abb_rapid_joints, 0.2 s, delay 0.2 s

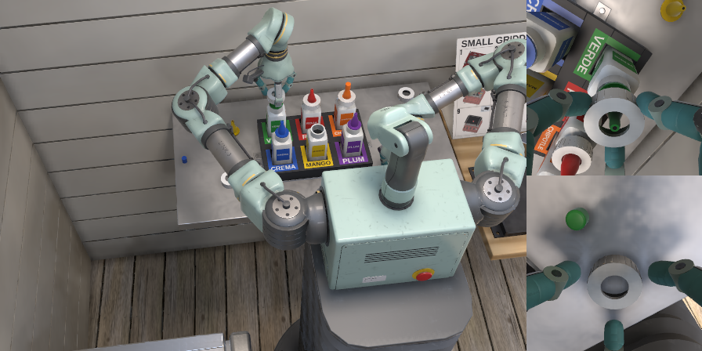R joints 103 29 -121 134 -121 76 58, 342 -122 31, 0 0 -100, -91 -41 0, 62, tips 0 -39 147, 34 20 146, -34 19 146. L joints 90 33 -72 91 -143 138 68, 533 181 190, 0 0 -100, 48 88 1, 42, tips 0 28 146, 24 -15 146, -26 -14 146. Torso joints 392. Base. Camera -661 318 1497, 58 -5 -81, -11 -99 -2
T_ROB_R: MoveAbsJ [102.5,28.8,-121.1,133.7,-121.0,76.1,58.2], vmax, fine, tool0;
T_ROB_R: g_MoveTo 62.0;
T_ROB_R: Set_thumb [0.0,-39.0,146.5];
T_ROB_R: Set_index [33.7,19.8,146.1];
T_ROB_R: Set_middle [-33.9,19.2,146.3];
T_ROB_L: MoveAbsJ [89.7,32.7,-72.1,91.4,-142.8,137.9,67.5], vmax, fine, tool0;
T_ROB_L: g_MoveTo 41.6;
T_ROB_L: Set_thumb [0.0,28.4,146.0];
T_ROB_L: Set_index [24.3,-14.6,145.7];
T_ROB_L: Set_middle [-25.8,-14.3,146.0];
Set_torso [392.5];
Set_base [0.0,0.0,0.0];

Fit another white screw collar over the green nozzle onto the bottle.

T_ROB_R: MoveAbsJ [100.2,28.3,-122.4,133.0,-124.0,75.3,59.5], vmax, fine, tool0;
T_ROB_R: g_MoveTo 62.1;
T_ROB_R: Set_thumb [0.0,-38.4,146.5];
T_ROB_R: Set_index [33.8,19.9,146.1];
T_ROB_R: Set_middle [-34.2,19.4,146.2];
T_ROB_L: MoveAbsJ [82.7,31.8,-66.5,92.4,-151.4,142.2,122.6], vmax, fine, tool0;
T_ROB_L: g_MoveTo 26.9;
T_ROB_L: Set_thumb [0.0,13.1,140.4];
T_ROB_L: Set_index [6.4,-3.8,137.3];
T_ROB_L: Set_middle [-6.4,-1.9,137.0];
Set_torso [395.8];
Set_base [0.1,0.1,0.0];
